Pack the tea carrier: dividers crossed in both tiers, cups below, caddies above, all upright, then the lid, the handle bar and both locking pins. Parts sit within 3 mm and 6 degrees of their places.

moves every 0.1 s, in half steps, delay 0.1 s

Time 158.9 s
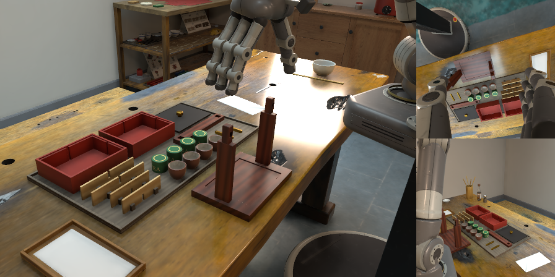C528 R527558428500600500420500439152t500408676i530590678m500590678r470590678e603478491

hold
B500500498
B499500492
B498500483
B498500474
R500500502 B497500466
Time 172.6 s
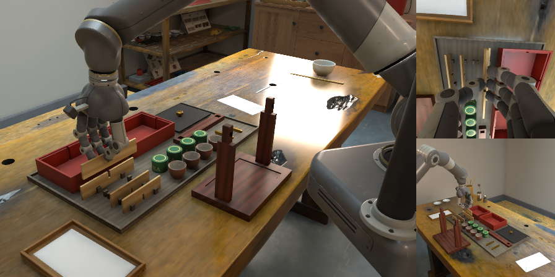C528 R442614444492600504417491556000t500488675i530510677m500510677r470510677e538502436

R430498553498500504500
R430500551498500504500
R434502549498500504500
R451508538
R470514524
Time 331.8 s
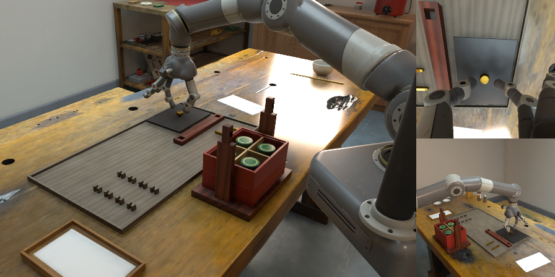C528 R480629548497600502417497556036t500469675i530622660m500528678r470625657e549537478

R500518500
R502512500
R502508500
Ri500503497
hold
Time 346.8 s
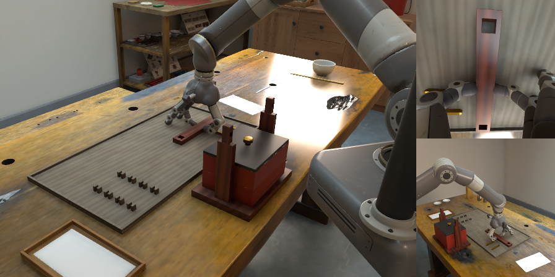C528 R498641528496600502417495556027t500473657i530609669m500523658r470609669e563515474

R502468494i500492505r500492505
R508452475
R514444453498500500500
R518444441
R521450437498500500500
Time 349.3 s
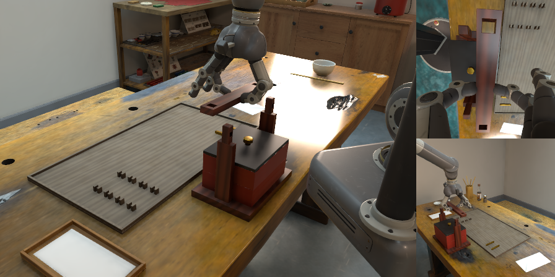C528 R520585459495600497417497556027t500473657i530600674m500523659r470601674e594470409

R511500493
R521500486
R530498480
R534500478
R530500480
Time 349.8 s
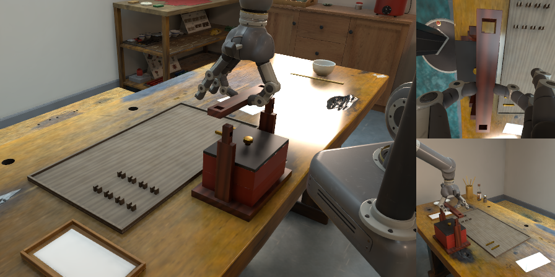C528 R525586456494600497417497556027t500473657i530600674m500523659r470601674e596470404

R523500484
R513504491
R504506498
R500510500
R500512500
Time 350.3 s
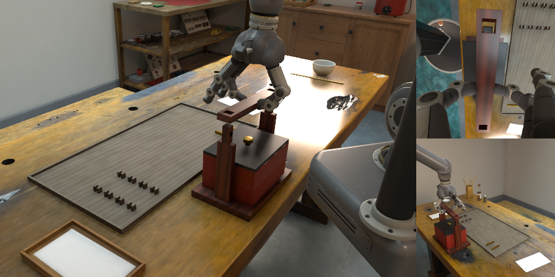C528 R529587453495600497417497556027t500473657i530600674m500523659r470601674e598469399

R500512500502500498500
R500512500504500498500
R500512500504500498500
R500510498504500498500
hold
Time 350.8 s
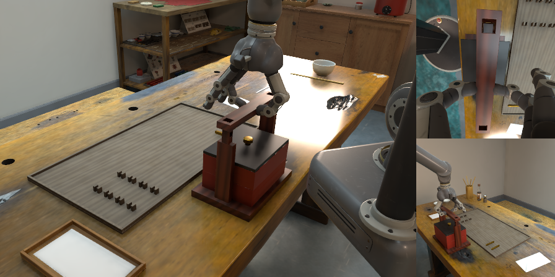C528 R529591453496600500417497556027t500473657i530600674m500523659r470601674e597469400

hold
R500500500
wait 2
R500506500
R500516500498500500500
R500524500
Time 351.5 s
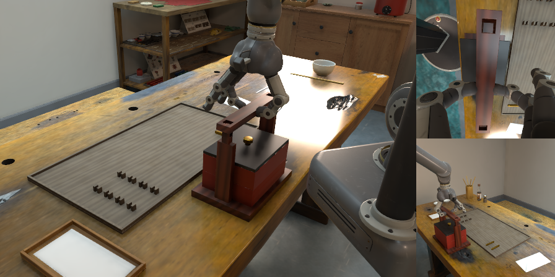C528 R529592453496600500417497556027t500473657i530600674m500523659r470601674e597469401

R500528500
R500524498500500502500
R500518498
R500512500
R500508500t500514493m500478489r500499500
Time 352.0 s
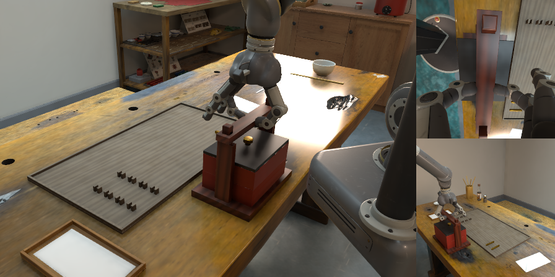C528 R529598453496600499417497556027t500473657i530600674m500523658r470601674e595470406

Rt500505498m500492497
Rt500499500m500500501r500501500
R500500500t500498500m500501500r500501500
Rt500497500m500502500
Rt500496500m500503499
Rt500493500i500512493m500507500r500511493
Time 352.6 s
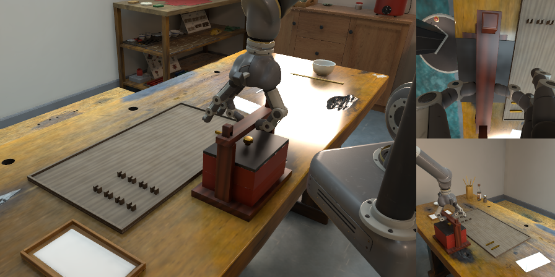C528 R529599453496600499417497556032t500470657i530600674m500525659r470601674e595470407

Rt500494501i500514491m500507501r500517488
Rt500497501i500513491m500505501r500517488
Ri500506495r500513491
Ri500514488r500509493
Rr500506495
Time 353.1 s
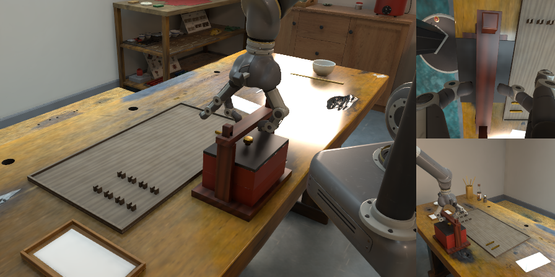C528 R529599453496600499417497556044t500465658i530611668m500532660r470619662e595470407

hold
hold
R500484500i500508493
R498468504500498500500i500505496
R488466523500490500500i500505496
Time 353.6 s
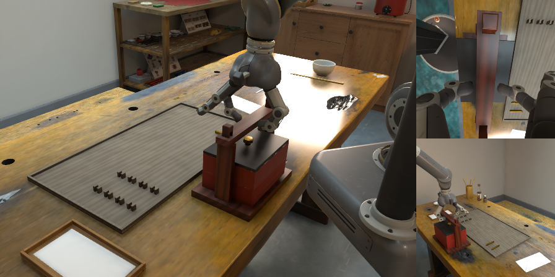C528 R529598453496600499417497556044t500465658i530620661m500533660r470624658e595470406

R475476546500480498500t500502500m500496500
R458496573500468498500t500510500m500488500
R451512591500460500500t500511500
R455524599502456500500t500504499i500501499m500498499
R461534597502452500500t500509497i500498501m500490495r500497502
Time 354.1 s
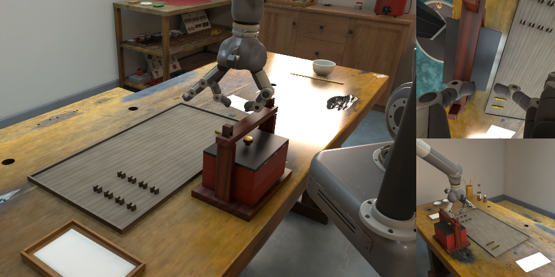C528 R520594468497600498406498535029t500471658i530623658m500524660r470624657e590472420

R477548595502448500500t500501500i500501498m500497500r500500499e478540605
R495560594502444502500t500502501
R507566593504442502500t500502501
R511568589504442502500t500503498i500505496m500495498r500505496
R513564589502442502500t500510495i500502499m500483492r500501499
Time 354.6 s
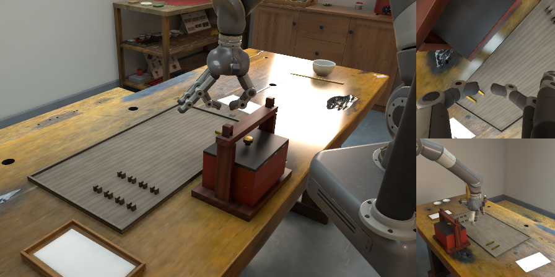C528 R516610497498600497402497478020t500476658i530619662m500520660r470619662e584487454

R515560593502442502500t500502499i500505495m500497499r500505496
R513554597504442502500t500500502m500505503r500505496
R509550597504444500500t500497503r500505496
R509552595504446500500r500503497
R508552585502452502500
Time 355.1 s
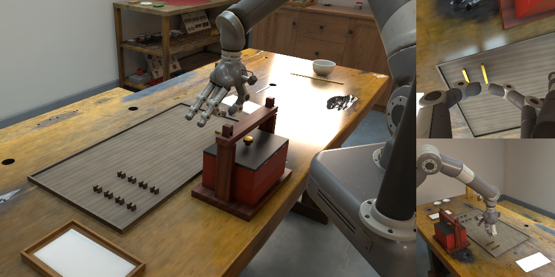C528 R519624521499600497425497434014t500479657i530624657m500517659r470623658e584501471

R506546555502470502500r500502498
R502536522502486500500
R498518504
R498504500
hold
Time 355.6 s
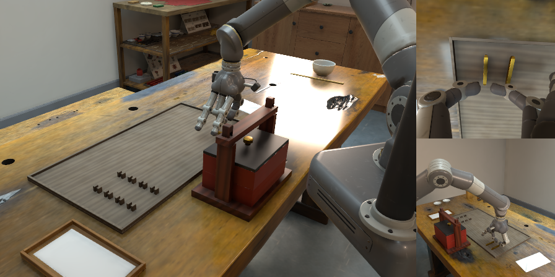C528 R520635534499600497445497417017t500478658i530624657m500519660r470623659e584513481

hold
R500504500
R500510500
R500518500
R500524500
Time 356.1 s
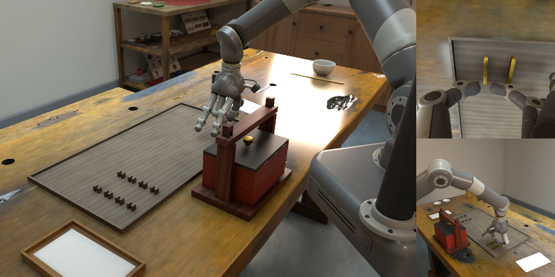C528 R520637534499600497444497417017t500478658i530624657m500519660r470623659e583514482

R500520500
R500514500
R500510500
R500508500
hold
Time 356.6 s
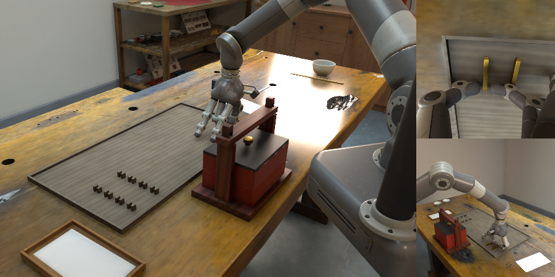C528 R520641534499600497444497417017t500478658i530624657m500519660r470623659e583516483

Rt500505500m500495500r500502498
hold
R500504498
Rt500503500m500495500
Rt500503501m500495500
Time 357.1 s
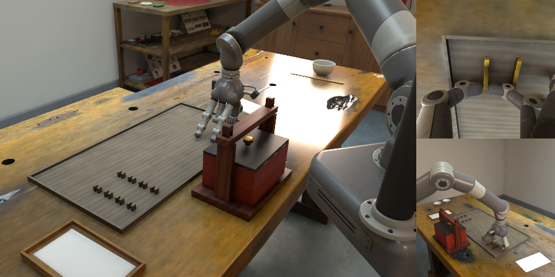C528 R520641534499600498444497417007t500483657i530624657m500514660r470622659e583516483

Rm500495500
R500504498500500500500t500501499i500500501m500496497r500502498
Rt500508495i500497503m500485490r500499501
R500504498t500515490i500493506m500475482r500495504
Rt500517489i500493506m500474481r500492506
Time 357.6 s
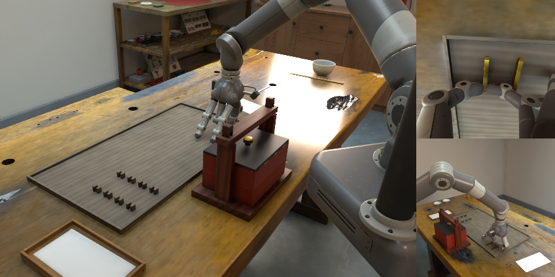C528 R520642534499600498444498417002t500485656i530623658m500510659r470621660e583516483

Rt500517490i500492506m500473481r500491507
Ri500492506r500492506
Ri500492506r500492506
Ri500492505m500472480r500492506
Ri500492505r500492506
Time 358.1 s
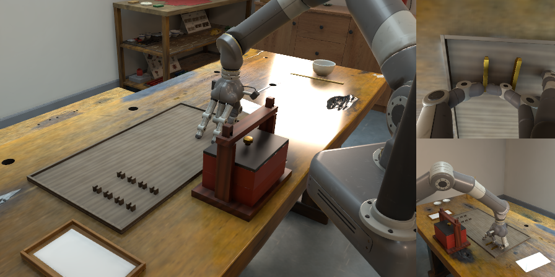C528 R520641534498600497444496417001t500485656i530614665m500510659r470615665e583516483

R502496502i500492505r500493505
R502486502t500517489i500492505
R502478500i500492505
R500472496i500492505
R497468490i500492505
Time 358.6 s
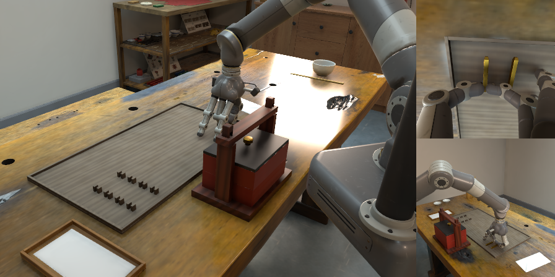C528 R520637533498600497444497417001t500485657i530604672m500510659r470608670e584513481

R495466482i500492504
R491464463
R482460439
R478460420i500498501
R476460414
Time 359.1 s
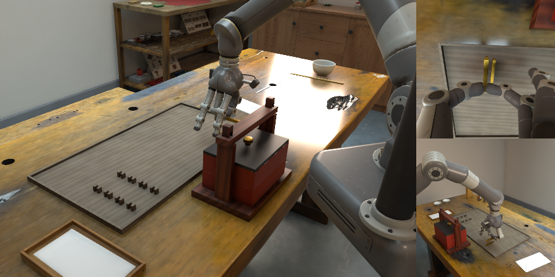C528 R517627520499600498444498417001t500485657i530596676m500510659r470608670e584503473

R476460414
R478460414
R478460414
R476460414
R476460414
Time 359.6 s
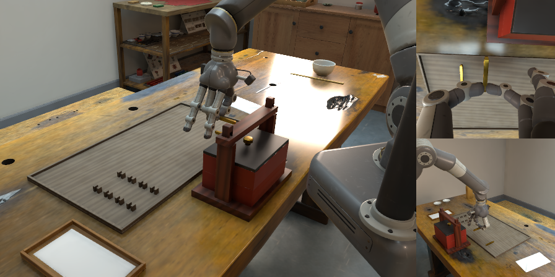C528 R511617499499600498444498417001t500485657i530595676m500510659r470608670e583492462

R476460414
R476460414e501472456
R476460414e501474458
R478462416
R478460414
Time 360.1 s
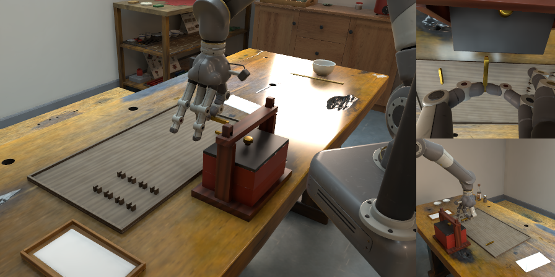C528 R504606474499600498444498417001t500485657i530595676m500510659r470608670e583483448

R476460414
R476460414500500498500
R478462416
R480464420
R491472433
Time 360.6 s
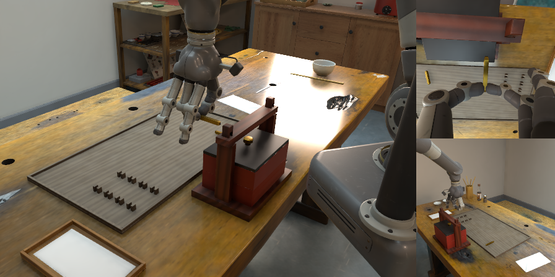C528 R498595450499600499444499417001t500485657i530595676m500510659r470608670e582477434

R507484456
R512494477
R507498492
hold
hold
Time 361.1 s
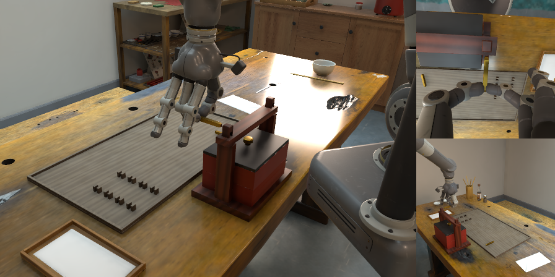C528 R499592442499600499444499417001t500485657i530595676m500510659r470608670e584474427

R504506498
R506514496
R504516496
R502512498
R502508498
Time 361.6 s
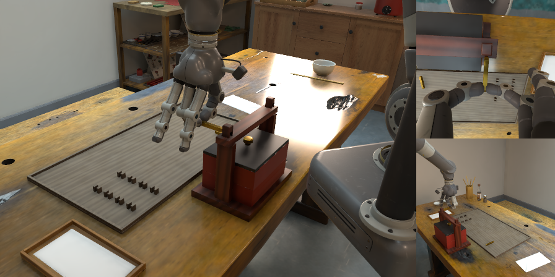C528 R500595441499600498444498417001t500485657i530595676m500510659r470608670e584475428

hold
hold
R502500500
R504500498
R504500496
R506500496
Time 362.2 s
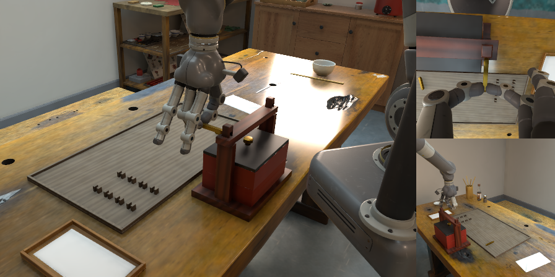C528 R500595441499600498444498417001t500485657i530595676m500510659r470608670e584474427

R510500495
R515500491
R519498487
R523498484
R525500484
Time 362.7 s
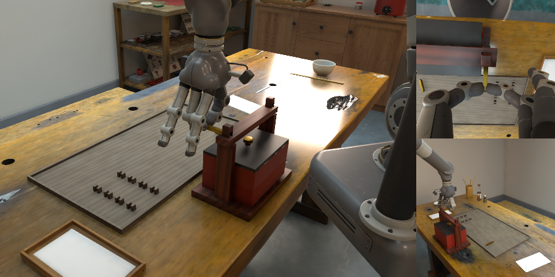C528 R503595439499600498444498417001t500485657i530595676m500510659r470608670e586473424

R523500486
R519500487t500513492m500478485
R513500491t500505498m500492496
R508500495t500499500m500501500
Rt500498500m500502500
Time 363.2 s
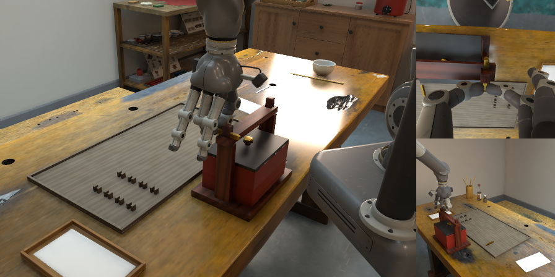C528 R509595435499600499444498417002t500485657i530595676m500510660r470608670e589471416

Rt500496500m500503500
Rt500496500m500503500
R500500500t500493501i500515492m500508500r500508494
Rt500496501i500519489m500506500
Ri500519489r500509493
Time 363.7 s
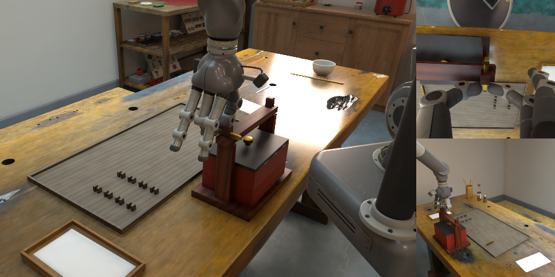C528 R509595435499600498444498417014t500479657i530602673m500517660r470611668e589471416

R498498502i500516489r500510492
R487492509i500512491r500509493
R475486518
R472486520i500504496r500503497
R480490523i500503497
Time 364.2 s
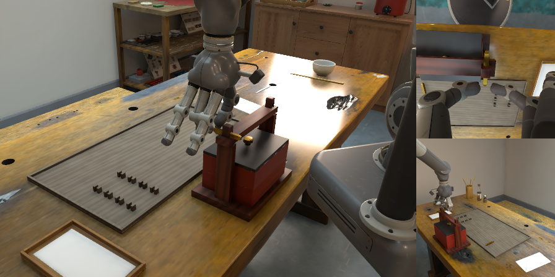C528 R507594437499600498444498417018t500478658i530622660m500519660r470623659e588472419

R495508538502502500500i500503497r500503497
R506530559502504500500i500505496r500504496
R512548579500506502500
R517556594500508502500i500503497
R519556598500510500500
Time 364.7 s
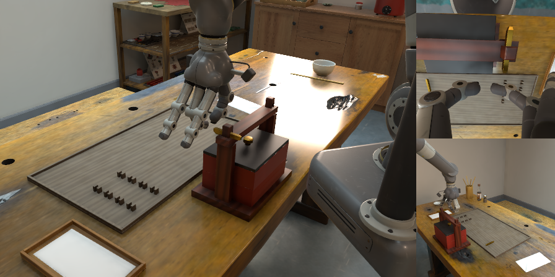C528 R506600453499600498441498419018t500478658i530625657m500519660r470622660e585476434

R519556600500514500500r500503497
R523554600500518502500
R525552600502518502500
R527552600502512500500
R529550602r500503497
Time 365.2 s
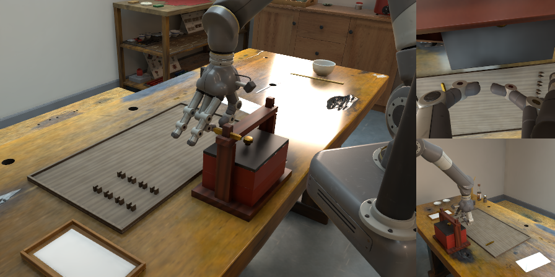C528 R512616481499600498430498428018t500478658i530625657m500519660r470621660e583486452

R531548603502494502500
R531546601502484502500
R531546599502480502500r500503497
R529544590502480500500
R521540562502486500500
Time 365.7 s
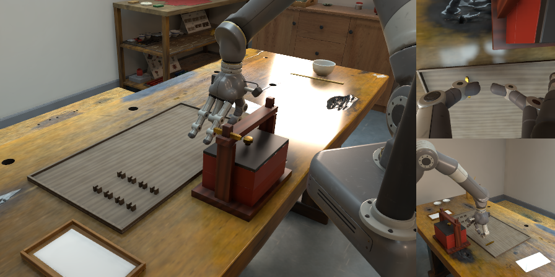C528 R521630509499600497438497421018t500478658i530625657m500519660r470619662e585499470

R510534529502494500500r500503497
R501518508502498500500
R500504502r500506495
Rr500507494
hold
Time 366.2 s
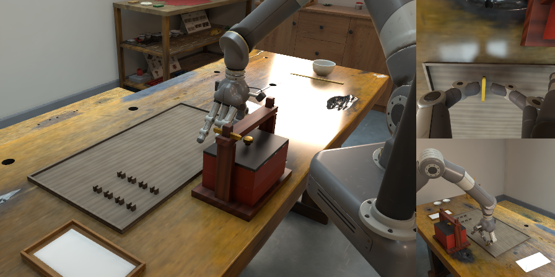C528 R523635515499600498443497418018t500478658i530625657m500519660r470620661e585502473

hold
R500504500
R502510502
R502518502
R502522500
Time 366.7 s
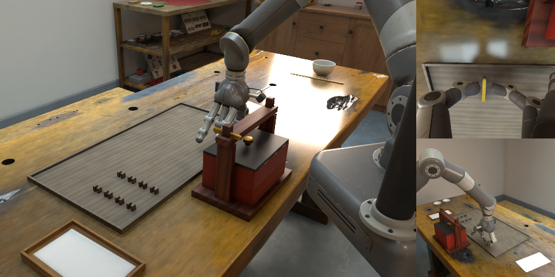C528 R523637515499600498442498418018t500478658i530625657m500519660r470625657e585504474

R500520498
R500514500
R500510500
R500506500
hold
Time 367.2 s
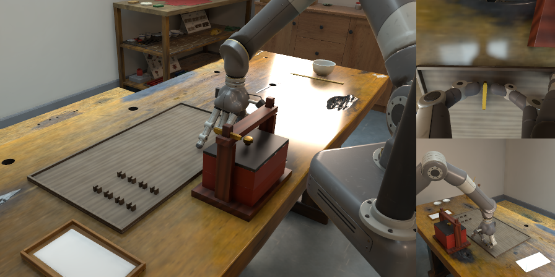C528 R523641515499600498442497418018t500478658i530625657m500519660r470625657e584505475

Rt500504500m500496500
Rt500505500m500495500
R500504498m500495500
Rt500504500m500495500
Rm500495500
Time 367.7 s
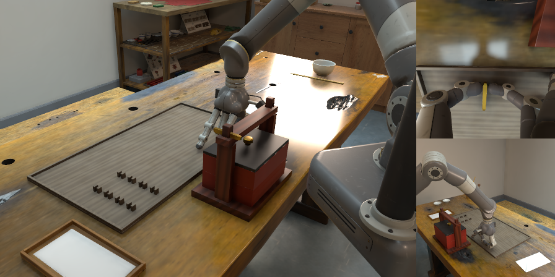C528 R523641515499600498442498418009t500482657i530625657m500515660r470625657e584506475

R500502500t500503501m500495500
Rt500500501m500500501
Rt500505497i500497503m500490494r500498501
Rt500512492i500493506m500479486r500495504
Rt500517488m500472478r500492506
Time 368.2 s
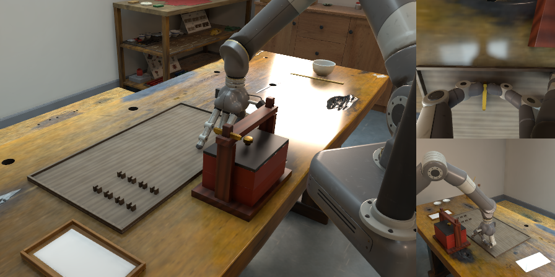C528 R523641515499600498442498418003t500484657i530624658m500511659r470623658e584505475

Ri500493506m500474481r500492506
Rt500517489i500492506m500472480r500492506
Rt500517490r500492506
Ri500492506r500492505
Ri500492506r500492505
R502500500i500492506r500492505
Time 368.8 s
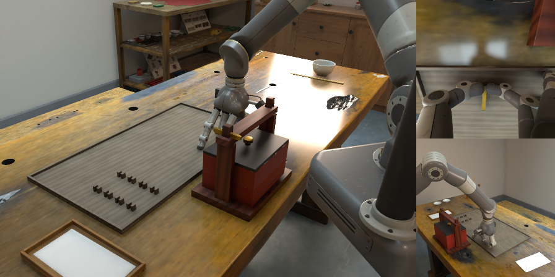C528 R523641515498600497442496419001t500485657i530616664m500510659r470614665e584506476

R504492500i500492505r500492505
R504482500t500517489i500492505r500492505
R502476498502504498500i500492505r500492505
R500472494502514500500i500492505r500492505
R501470490502530500500i500492505r500492504e505478480
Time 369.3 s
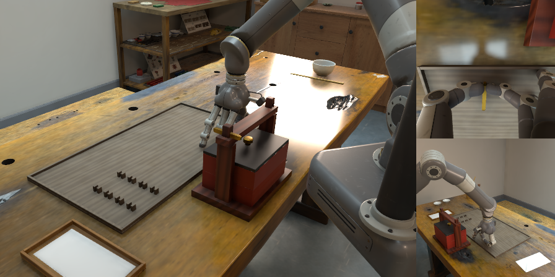C528 R523637515498600498439497421001t500485657i530606671m500510659r470604671e585502473

R501470486500546500500i500494503r500492504
R501470484500556500500
R501470480500560500500
R501468480500560500500i500497501
R501468480498560500500
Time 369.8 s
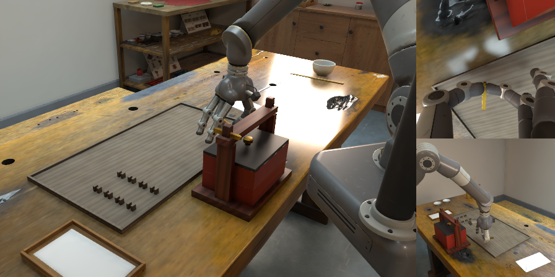C528 R523629510497600499409497459001t500485657i530599675m500510659r470595676e584494464

R501468482498562500500i500496502
R501470480500562498500
R501470480500560498500
R501468480500560500500
R501468482500560500500
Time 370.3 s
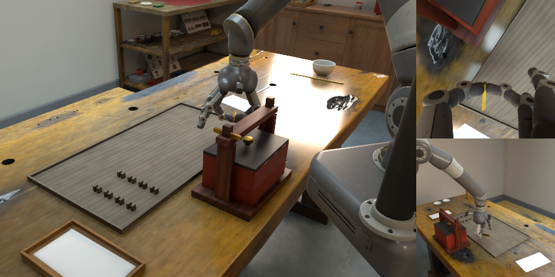C528 R524621505498600501401498511001t500485657i530595677m500510659r470595676e582488456

R501470482498560500500
R501470480498562500500
R501468480500562500500
R501468480500560498500
R501470480500560498500
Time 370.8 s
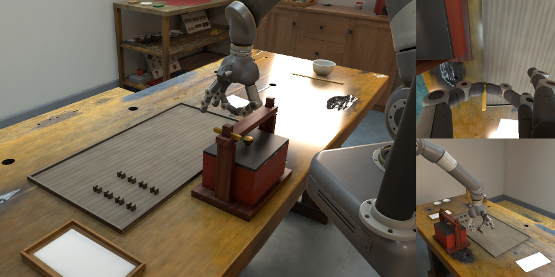C528 R524612500498600502425497566001t500485657i530595677m500510659r470595676e581482445

R501470482500560500500
R501470480500560500500
R501470482500560500500
R499468482498562500500
R501468480498562500500
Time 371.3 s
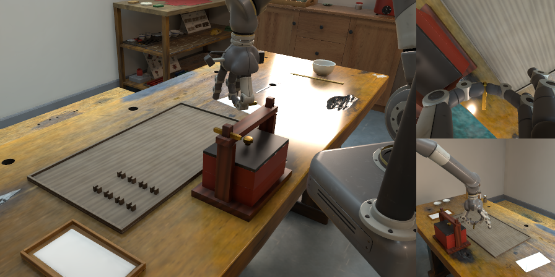C528 R524604495500600503474497597001t500485657i530594677m500510659r470595676e581478435

R501470482500560498500
R501470480500560498500
R501470482500560500500
R503472482500554500500
R505476484498546500500
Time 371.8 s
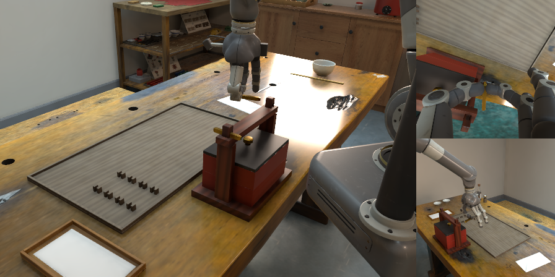C528 R525595489501600502533498594001t500485657i530594677m500510659r470595676e583475427

R509486483498530500500
R517494485500514500500
R515498491500506500500
R504498496
hold
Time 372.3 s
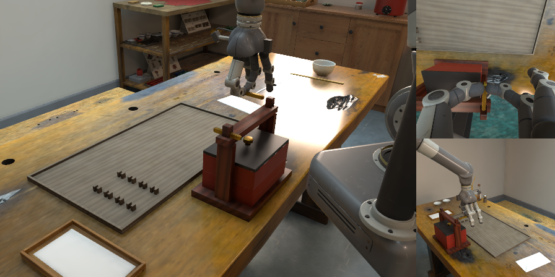C528 R528592485501600501556498583001t500485657i530594677m500510659r470595676e586473422

hold
R504506498502498500500
R506514498
R506514498
R504512498
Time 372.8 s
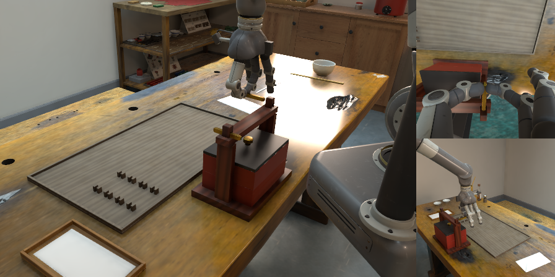C528 R528594485501600502556498583001t500485657i530594677m500510659r470595676e586473423

R502508498
R500504498
hold
R502500500
R504500498
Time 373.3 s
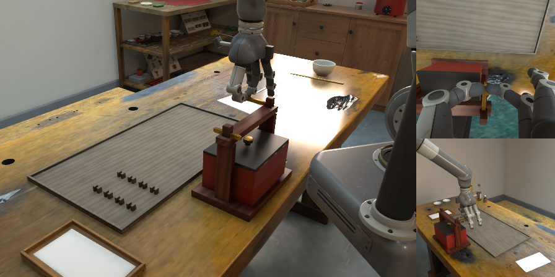C528 R529595485501600502556498583001t500485657i530594677m500510659r470595676e585473423

R504500496
R506498496
R510498495
R515500489
R519500485
